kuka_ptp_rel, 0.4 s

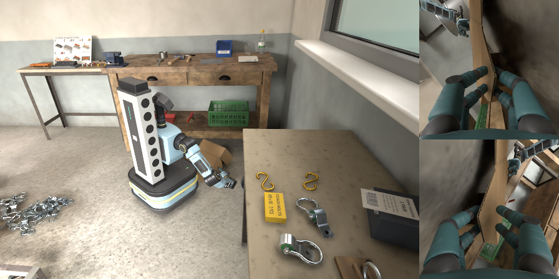R joints 5 42 -36 66 151 -63 -162, 420 -187 88, 35 93 -11, -48 28 83, 23, tips 18 -20 131, 19 19 131, -19 19 131, -19 -20 131. L joints 0 35 -17 64 134 -71 -155, 421 209 89, 36 -93 -11, 49 29 -82, 0, tips 19 6 131, 19 -8 130, -19 -8 131, -19 6 130. Torso joints 33. Base. Camera -823 -1294 1327, 63 60 -49, 68 -73 -4

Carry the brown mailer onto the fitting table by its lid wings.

R: GRIP(7.2)
R: SET_thumb({thumb_x 0.0, thumb_y 6.5, thumb_z 0.0})
R: SET_index({index_x 0.0, index_y -6.1, index_z 0.0})
R: SET_middle({middle_x 0.0, middle_y -6.1, middle_z 0.0})
R: SET_ring({ring_x 0.0, ring_y 6.0, ring_z 0.0})
